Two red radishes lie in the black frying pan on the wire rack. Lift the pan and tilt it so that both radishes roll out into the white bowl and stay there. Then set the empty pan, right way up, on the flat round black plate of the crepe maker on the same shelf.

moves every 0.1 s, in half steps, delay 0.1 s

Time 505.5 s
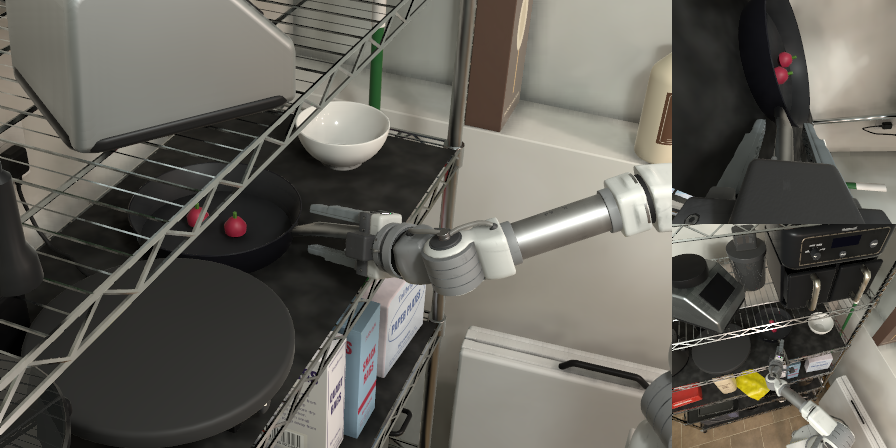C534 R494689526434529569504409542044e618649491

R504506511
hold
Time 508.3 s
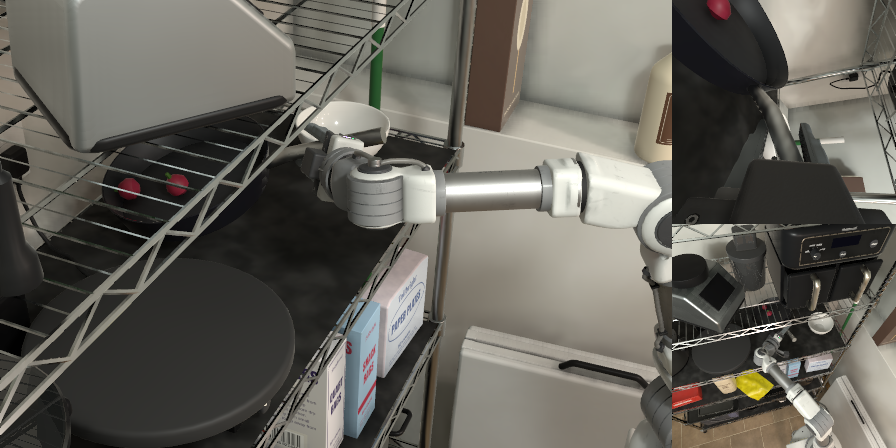C534 R490664541466525591522408534032e597653488

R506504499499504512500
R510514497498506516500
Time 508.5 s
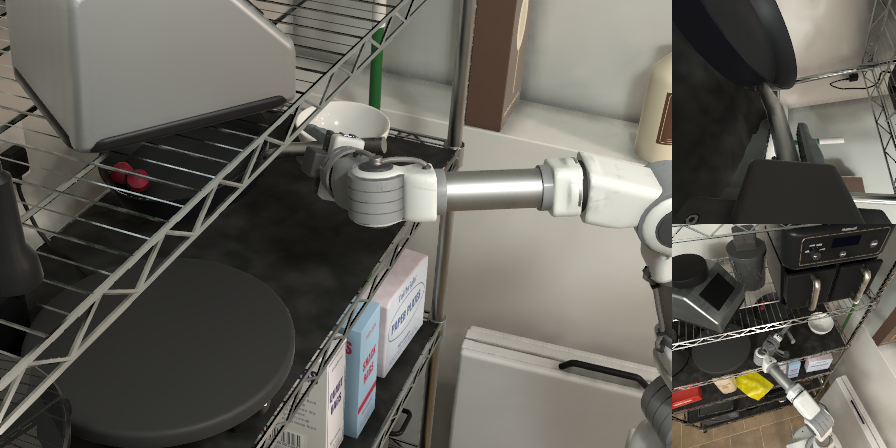C534 R490664541466526590521408534030e597653488

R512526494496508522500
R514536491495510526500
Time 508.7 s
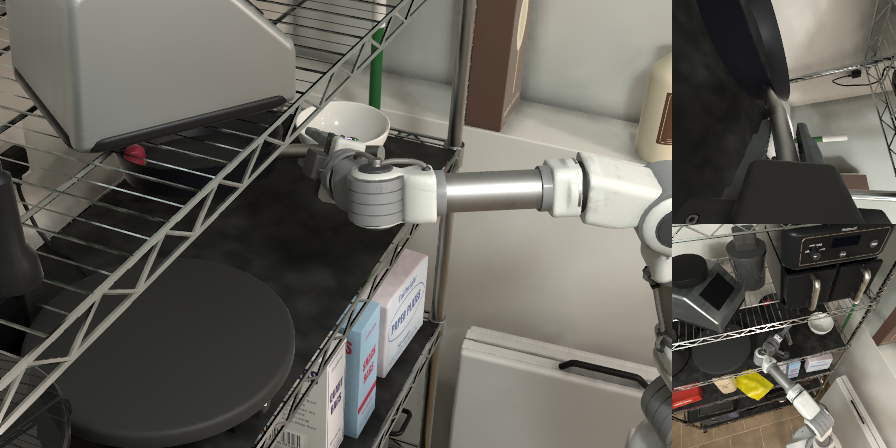C534 R491667541467527591525410536028e598653488

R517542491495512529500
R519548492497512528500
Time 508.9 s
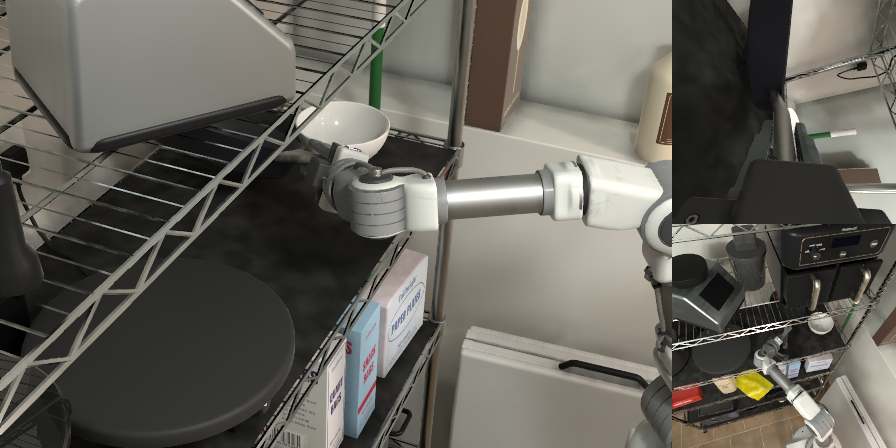C534 R493671540468528591533414538020e598653488

R513554490495510524500
R515554494494510521500
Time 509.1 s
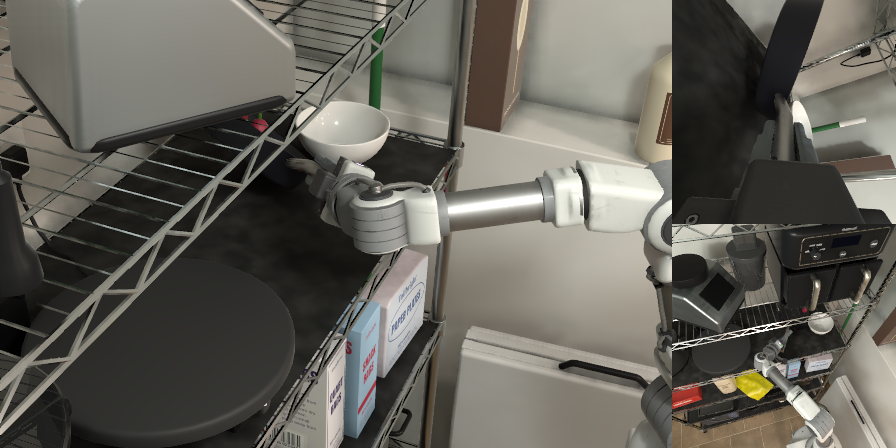C534 R494676539470527591541417538021e599653487

R511554498493508515500
R505546496494504511500
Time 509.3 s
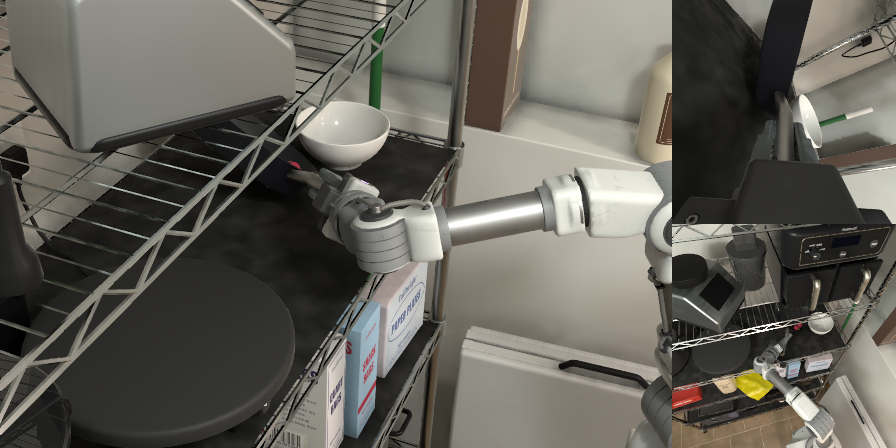C534 R496682538471527592547420538021e598653487

R504530498
R502520501
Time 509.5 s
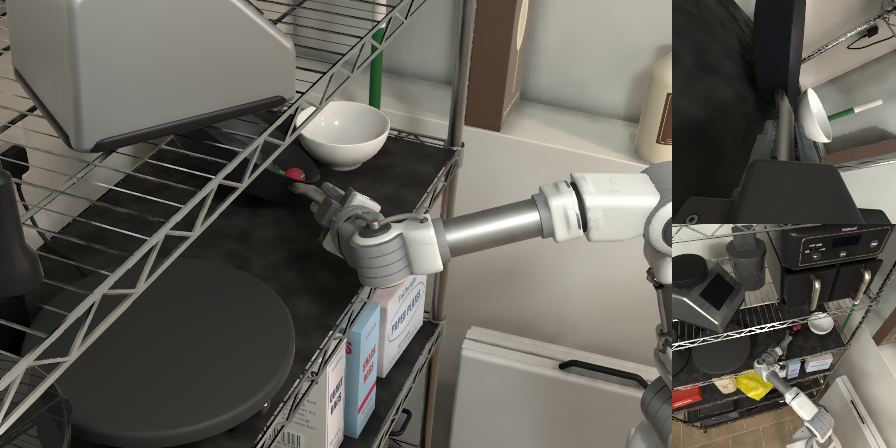C534 R496686538471528592549422539021e598653487

R499514502499500502500
R497510500498500499526
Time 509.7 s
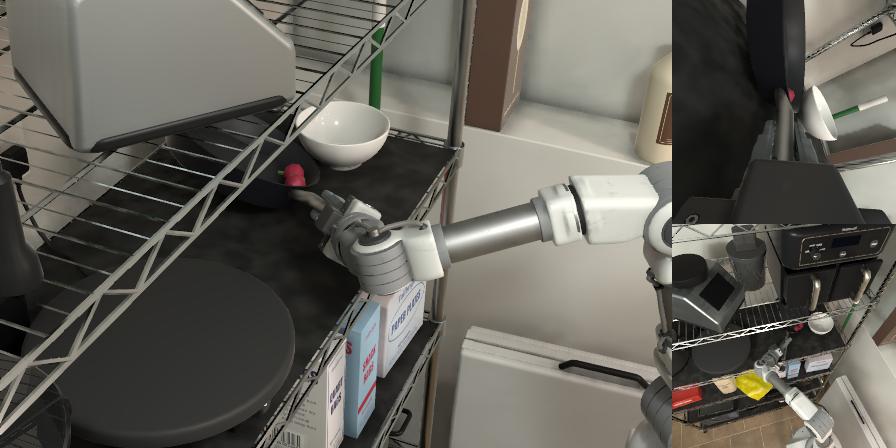C534 R496688538471528591549422540020e598653487

R497508500
hold
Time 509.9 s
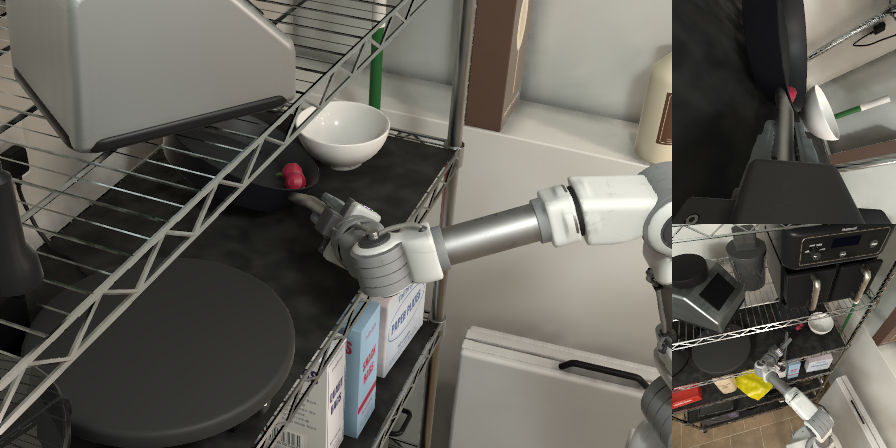C534 R496689538471529591548422540027e598653487

hold
hold
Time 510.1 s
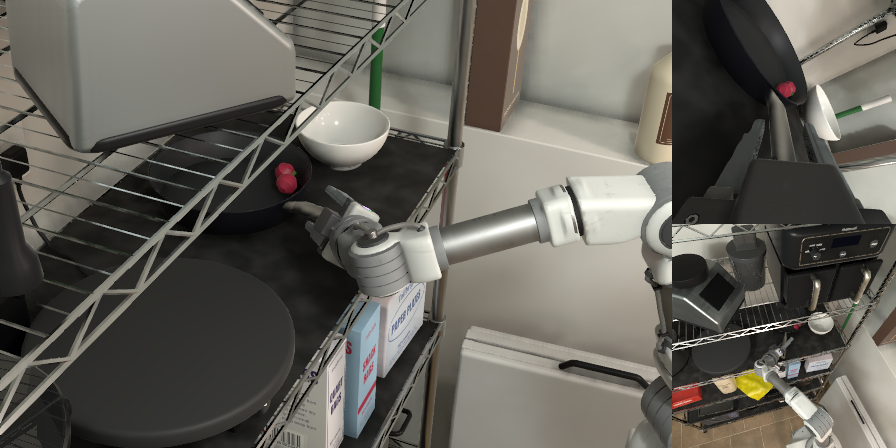C534 R496689538471529591548422540046e597653487

hold
R496500502502496494500
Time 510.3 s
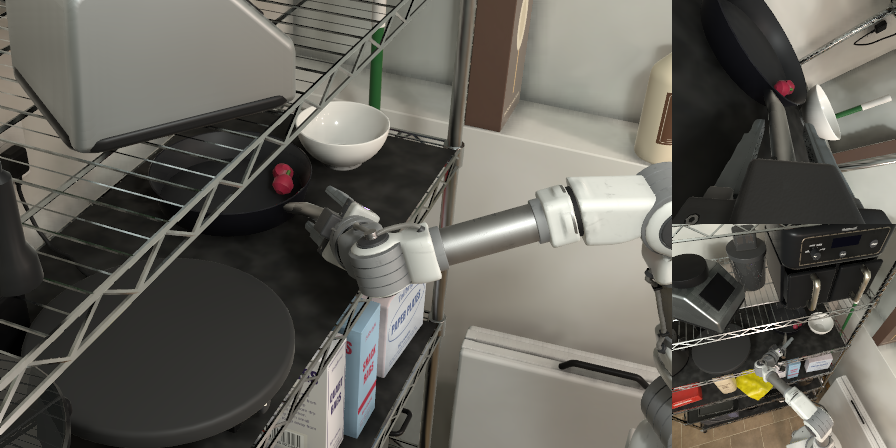C534 R496689538471529591549422540046e597653487

R490500503505492486500
R488502503507488480500
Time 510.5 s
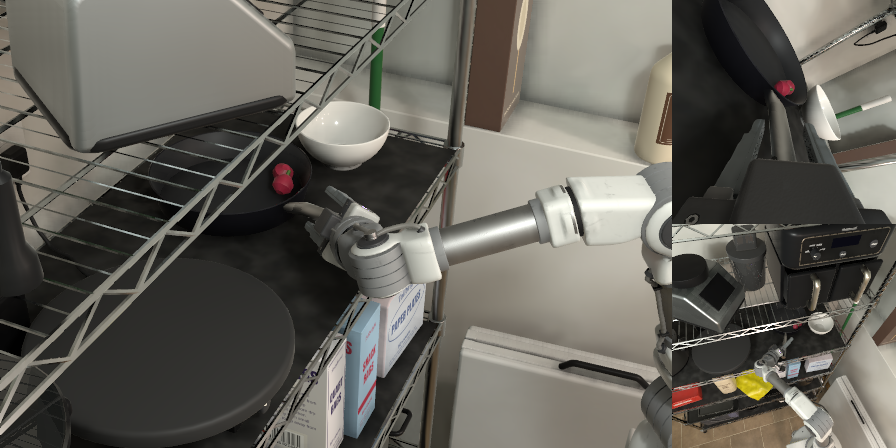C534 R495689538470529591546421540046e597653487

R486502505508486476500
R488502506509486474500
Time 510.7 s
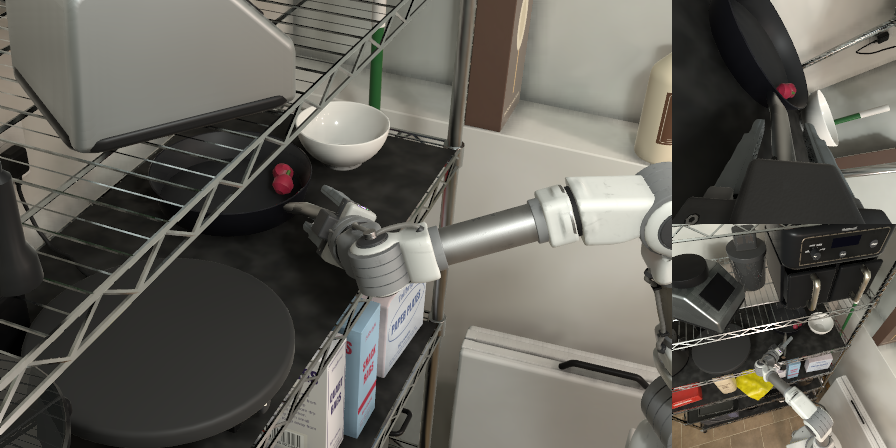C534 R494689538469529590538417540046e597653487

R488502506508486476500
R492504504507488480500
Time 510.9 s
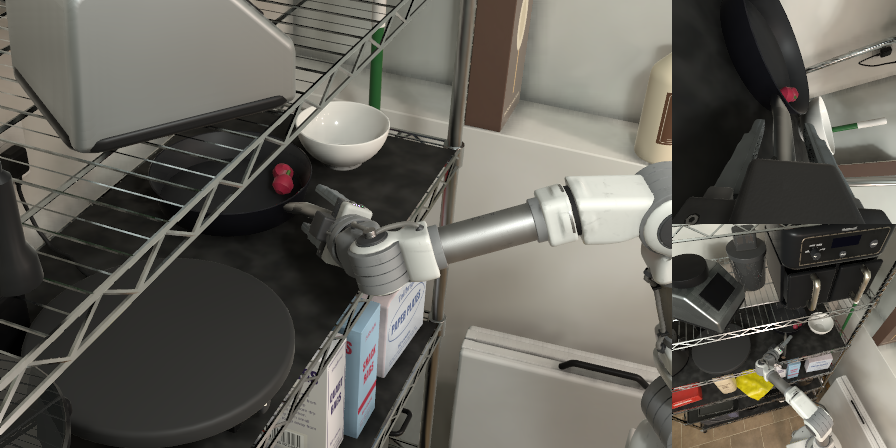C534 R493689539467529590529412539046e597653487

R495502504505490486500
hold
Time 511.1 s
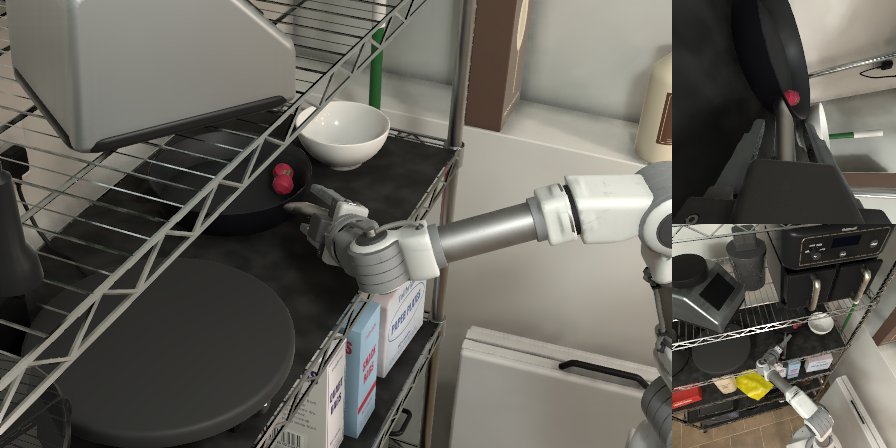C534 R492690540465529589521410538046e598653488

hold
hold
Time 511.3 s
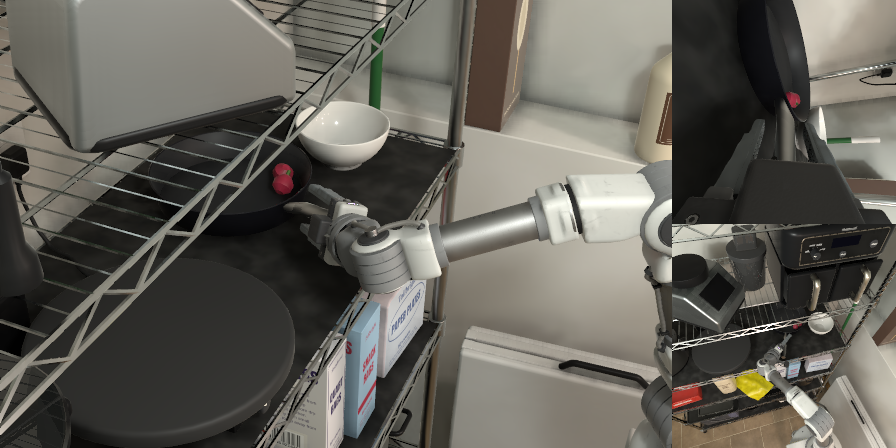C534 R492690540464529589519409537046e598653488

R500500500500500500460
R500500500500500500460
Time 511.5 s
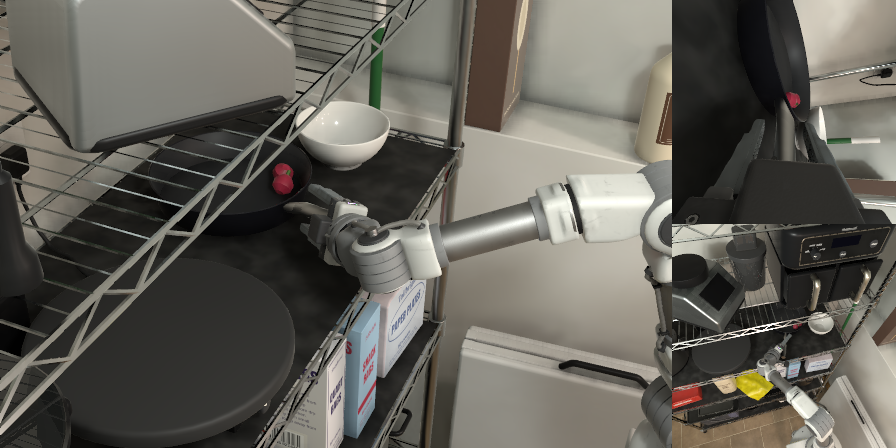C534 R492690540464529589519409537041e598653488

R500500500500500500460
hold
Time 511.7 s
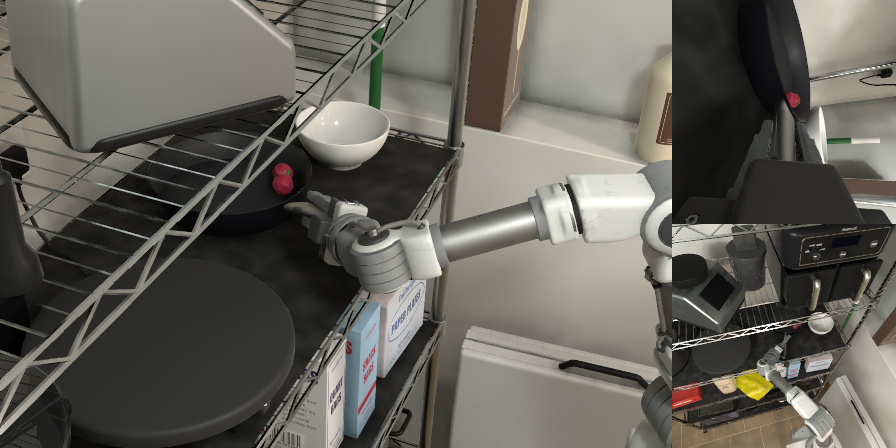C534 R492690540464529589519409537021e598653488

hold
hold
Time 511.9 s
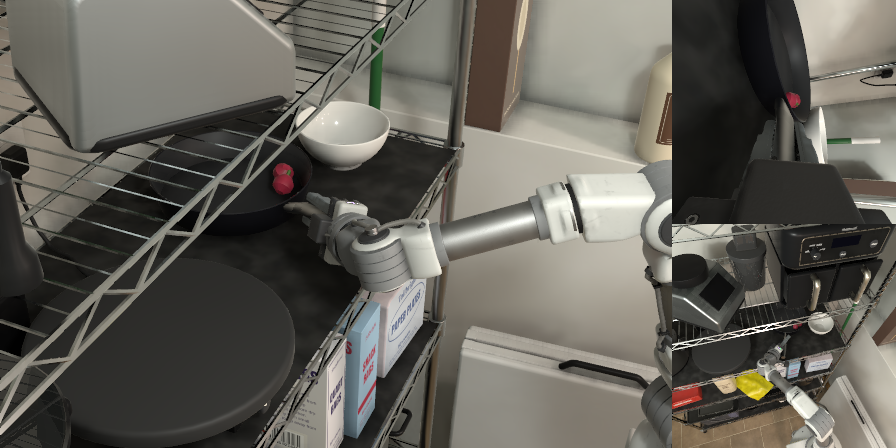C534 R492690540464530589519409538021e598653488

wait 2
R498498499502500504500
R497492498504500505500
R492478494507502508500
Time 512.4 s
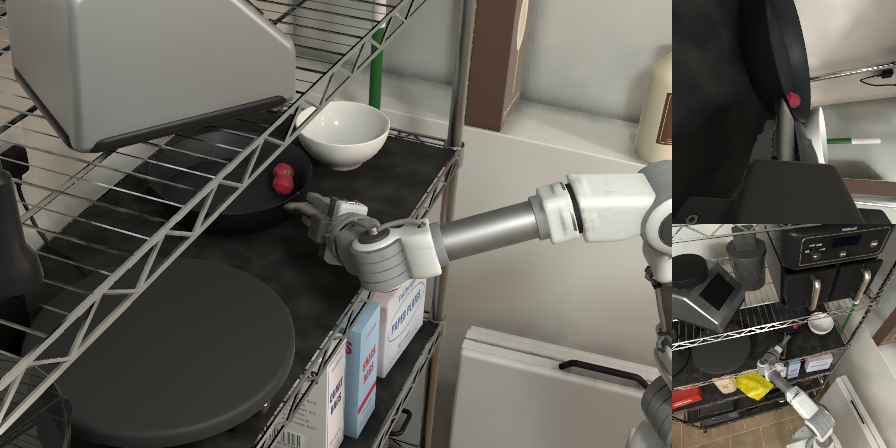C534 R492690540464529589519409538021e598653488

R486462492510502510500e492502487
R486440492510504513500
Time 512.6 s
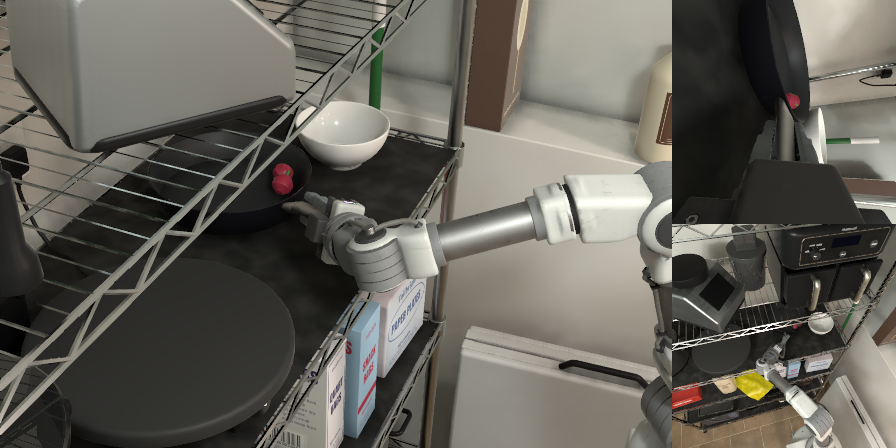C534 R490688539465529589519409537021e597654487

R489426494510508513500
R490412497508512509500
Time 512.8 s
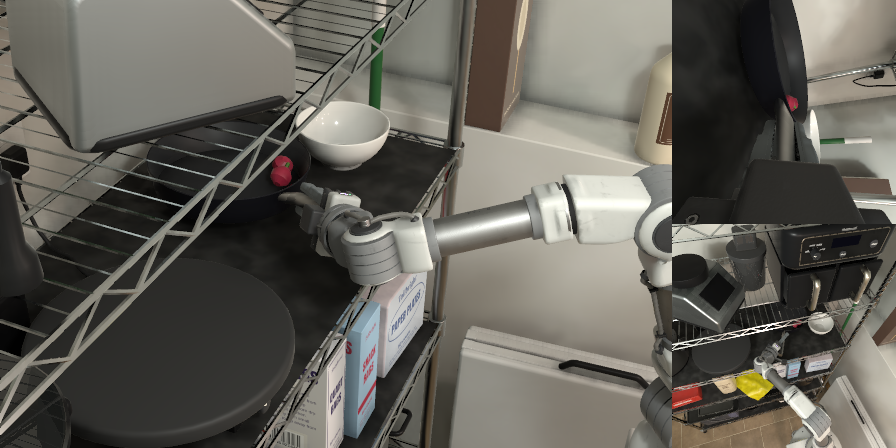C534 R489683538466527590522409536021e596654486

R488410499508516506500
R489416504510520507500
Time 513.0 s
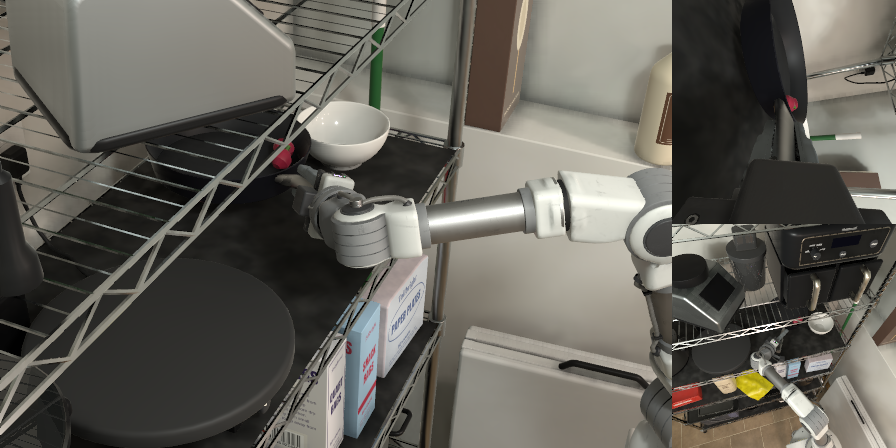C534 R488673538472528592523409535021e591655485

R490432507511520508500
R492452507510516507500
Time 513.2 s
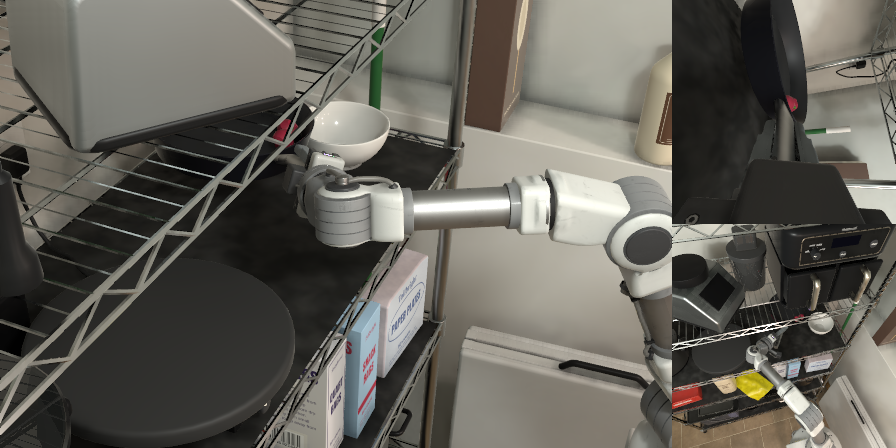C534 R487667538479527594526409531021e585658484

R496468505507510508500
R498482503
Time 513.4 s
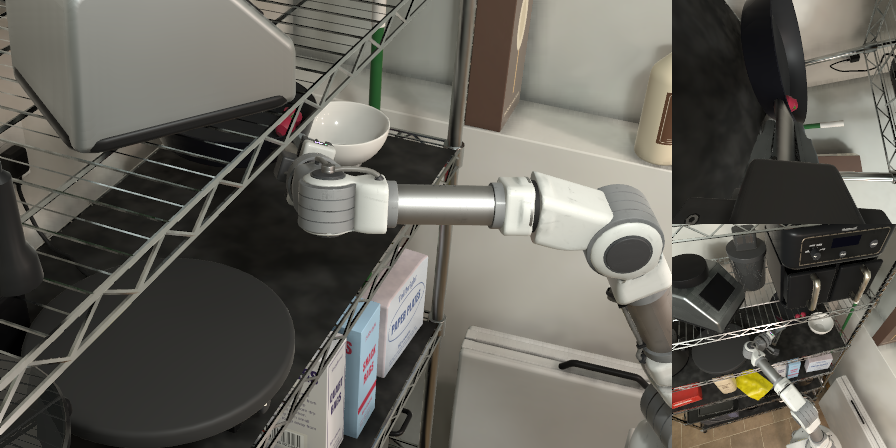C534 R486665539483527595528409531021e583659483

hold
hold
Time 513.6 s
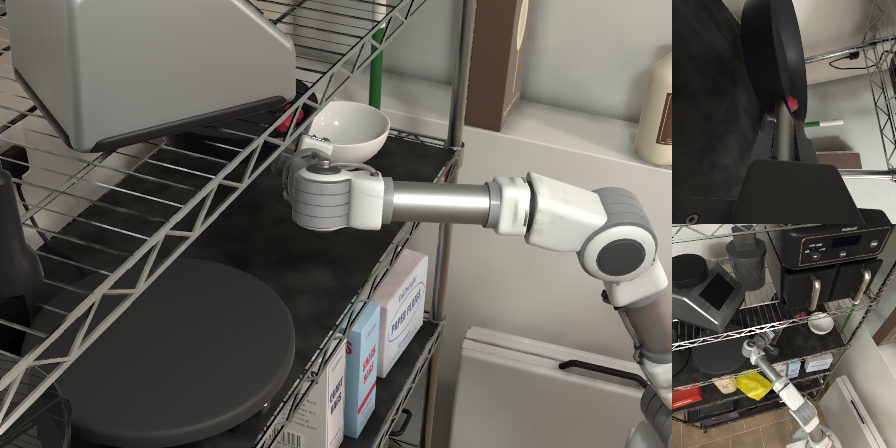C534 R486664539483527595529409531021e581660483

hold
R498492506507502510500
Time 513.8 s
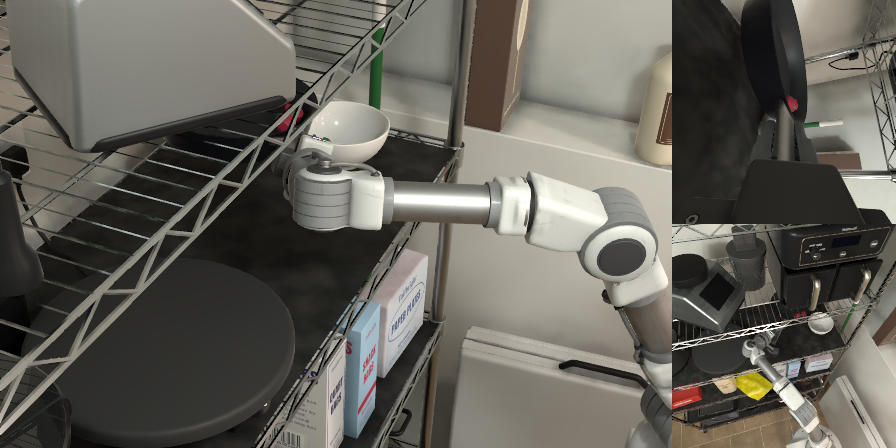C534 R486664539483527595529409531021e581660483

R496490512505504516500
R493488522505506526500
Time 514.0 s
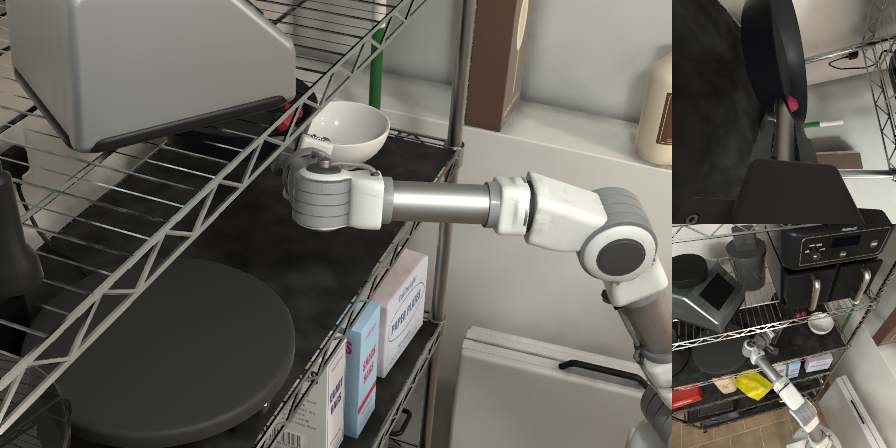C534 R486663540483526595532410531021e581660484

R492488527502508534500
R493488532501508541500
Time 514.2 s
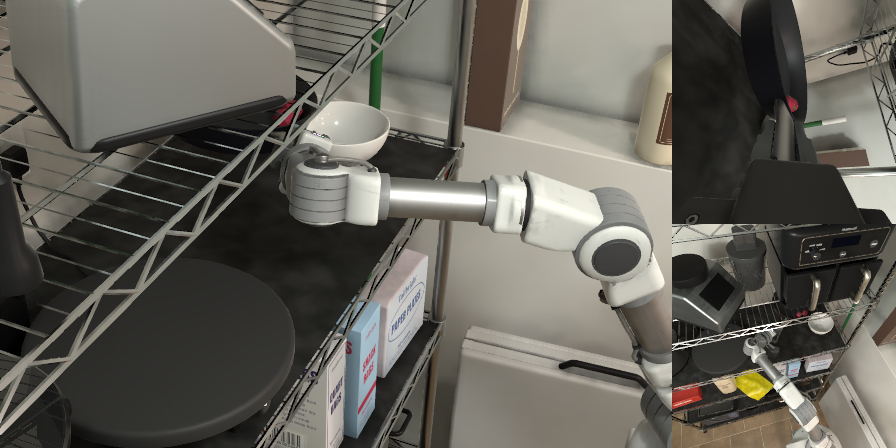C534 R485663542483526595539413531021e580661484

R496490532501506541500
R501492528503504542500
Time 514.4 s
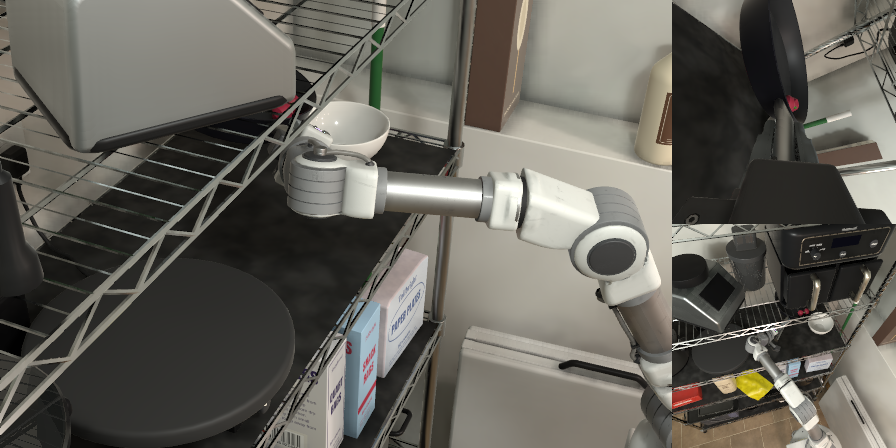C534 R484663546482526595553421531021e580661485

R506492525502502544500
R512494524503500545500
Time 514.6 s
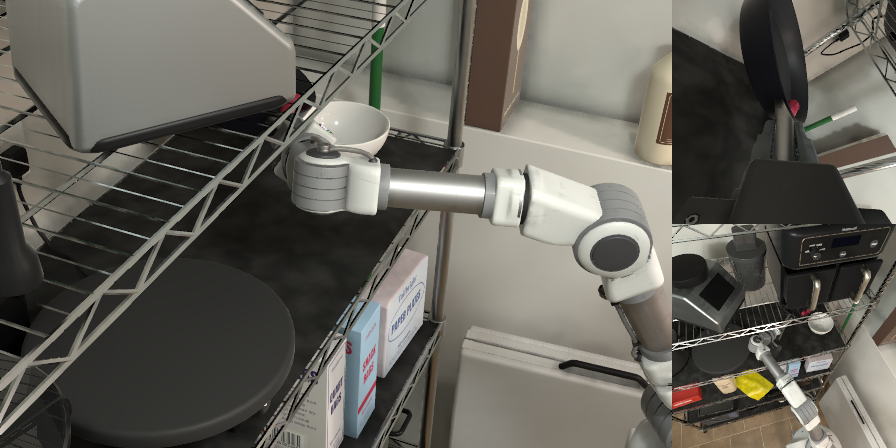C534 R484663549480524595564430532021e582659486

R516494522502498544500
R521496519502498544500
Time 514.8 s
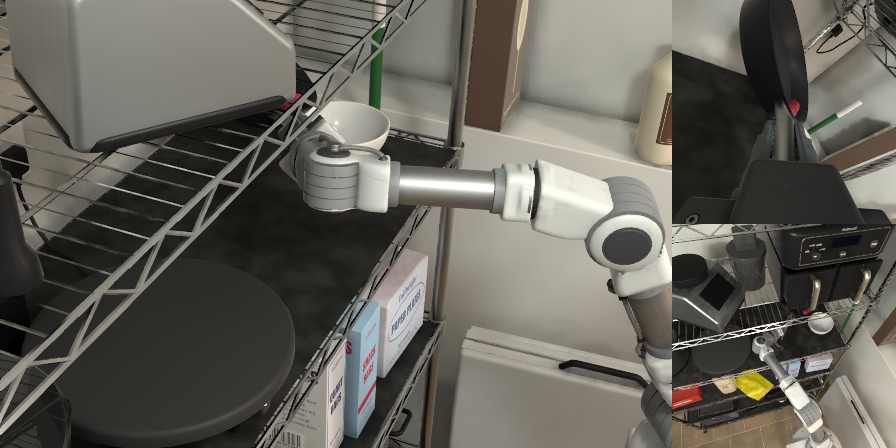C534 R486663551476522594573440533021e586657487

R525498517500496543500
R529502515502494544500
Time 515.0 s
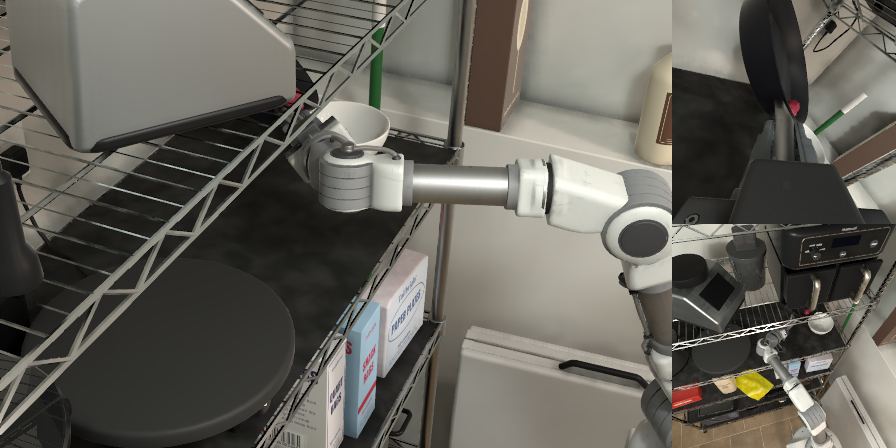C534 R487663553473520594579449534021e589656487

R529504512500492543500
R531506509500490543500
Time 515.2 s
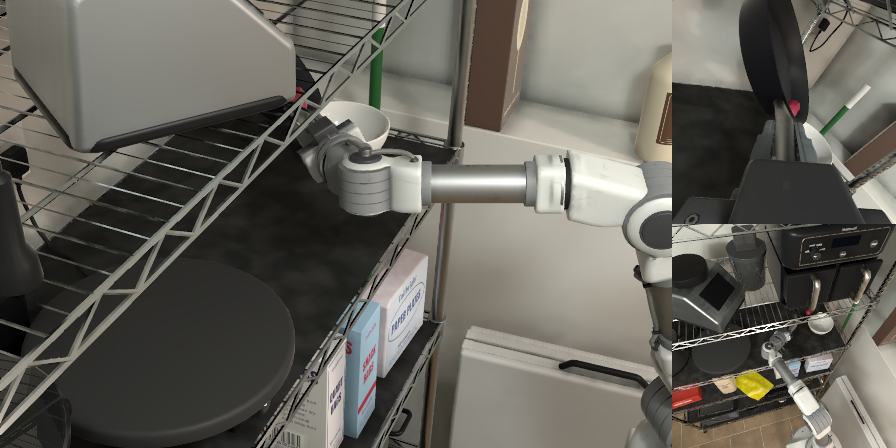C534 R491664555466517593585464538021e598653489

R534506508499490542500
R537506508497490540500
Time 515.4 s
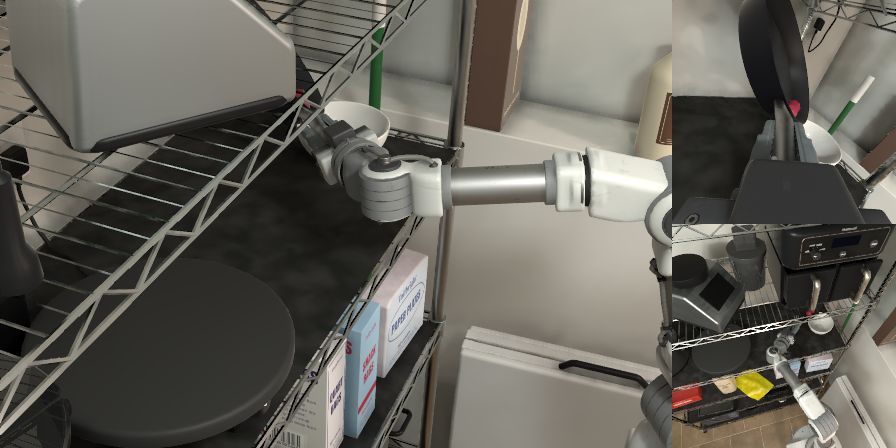C534 R494665555460514591588476542021e605651490

R536506509497490540500
R537506508497488540500
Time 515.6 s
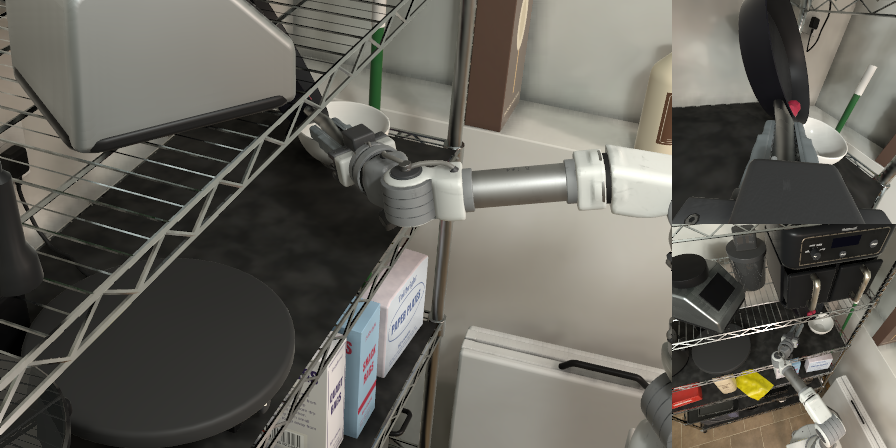C534 R497666556457512589588486545021e608651491

R538504509495486539500
R538498509494486538500
